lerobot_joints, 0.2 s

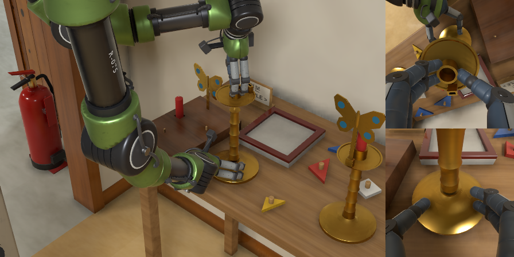R joints -13 1 49 100 -31 -12, 535 -84 791, 83 2 -55, 9 -99 9, 60, tips 0 -38 145, 12 37 147, -12 42 146. L joints -37 31 64 -35 -96 -91, 567 -80 1009, -5 -8 -100, 55 83 -10, 19, tips 0 17 143, 12 -19 146, -12 -19 146. Torso joints 801. Base. Camera -367 -902 1823, 55 58 -60, 71 -70 -2
{"right_j1.pos": -12.7, "right_j2.pos": 1.1, "right_j3.pos": 48.8, "right_j4.pos": 100.0, "right_j5.pos": -31.3, "right_j6.pos": -12.0, "right_grip.pos": 48, "right_thumb_x.pos": 0.0, "right_thumb_y.pos": -37.5, "right_thumb_z.pos": 144.8, "right_index_x.pos": 11.5, "right_index_y.pos": 37.4, "right_index_z.pos": 146.8, "right_middle_x.pos": -11.5, "right_middle_y.pos": 41.6, "right_middle_z.pos": 146.1, "left_j1.pos": -36.6, "left_j2.pos": 31.5, "left_j3.pos": 63.9, "left_j4.pos": -34.7, "left_j5.pos": -96.1, "left_j6.pos": -90.6, "left_grip.pos": 15, "left_thumb_x.pos": 0.0, "left_thumb_y.pos": 17.0, "left_thumb_z.pos": 143.4, "left_index_x.pos": 11.5, "left_index_y.pos": -18.8, "left_index_z.pos": 146.1, "left_middle_x.pos": -11.5, "left_middle_y.pos": -18.5, "left_middle_z.pos": 145.9, "t1.pos": 801.3, "forward.pos": 0.0, "left.pos": 0.0, "turn_left.pos": 0.0}

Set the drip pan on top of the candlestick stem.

{"right_j1.pos": -12.6, "right_j2.pos": 2.0, "right_j3.pos": 46.8, "right_j4.pos": 100.8, "right_j5.pos": -31.2, "right_j6.pos": -12.9, "right_grip.pos": 49, "right_thumb_x.pos": 0.0, "right_thumb_y.pos": -40.5, "right_thumb_z.pos": 145.9, "right_index_x.pos": 11.5, "right_index_y.pos": 38.6, "right_index_z.pos": 146.5, "right_middle_x.pos": -11.5, "right_middle_y.pos": 38.1, "right_middle_z.pos": 146.3, "left_j1.pos": -36.5, "left_j2.pos": 31.8, "left_j3.pos": 63.0, "left_j4.pos": -34.6, "left_j5.pos": -95.7, "left_j6.pos": -90.3, "left_grip.pos": 3, "left_thumb_x.pos": 0.0, "left_thumb_y.pos": -9.6, "left_thumb_z.pos": 129.8, "left_index_x.pos": 11.5, "left_index_y.pos": 7.0, "left_index_z.pos": 134.1, "left_middle_x.pos": -11.5, "left_middle_y.pos": 5.2, "left_middle_z.pos": 135.0, "t1.pos": 800.7, "forward.pos": 0.1, "left.pos": 0.2, "turn_left.pos": 0.0}
